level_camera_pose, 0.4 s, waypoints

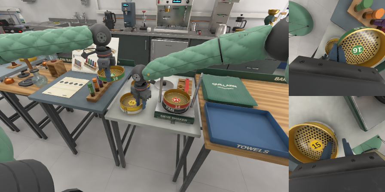R -19 500 552, 0 100 0, 78 0 -63, 34. L -184 333 574, 0 100 0, -6 0 100, 3. Camera 553, 0 61 79, 100 0 0
R495625388500600500578500437034 L454583393500600500494500600003

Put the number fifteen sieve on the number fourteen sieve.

R495626388499600500577500437000 L454583393500600500494500600000
